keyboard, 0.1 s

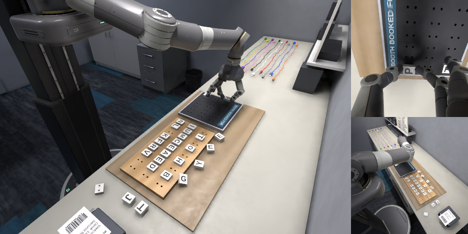R 256 525 858, -1 100 -1, -81 0 58, 29, tips 0 -28 176, 30 95 176, 0 24 178, -30 95 176. Camera 1373, -1 60 80, 100 2 0

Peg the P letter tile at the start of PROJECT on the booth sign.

> x15
